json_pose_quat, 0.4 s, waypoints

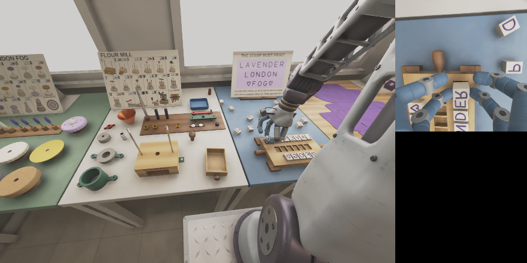R 658 -152 53, -9 15 -98, 100 0 -9, 33, tips 18 -25 131, 18 24 131, -18 20 148, -18 -21 148. Base. Camera 322 182 489, 67 -7 -73, -10 -99 0
{"arm": {"position": [0.658, -0.152, 0.053], "rotation": [0.084, -0.706, -0.703, -0.022], "gripper": 0.033, "thumb": [0.018, -0.025, 0.131], "index": [0.018, 0.024, 0.131], "middle": [-0.018, 0.020, 0.148], "ring": [-0.018, -0.021, 0.148]}, "base": [0.000, 0.000, 0.000]}

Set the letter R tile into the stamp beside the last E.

{"arm": {"position": [0.655, -0.148, 0.044], "rotation": [0.015, -0.708, -0.706, -0.012], "middle": [-0.018, 0.015, 0.147], "ring": [-0.018, -0.015, 0.146]}}
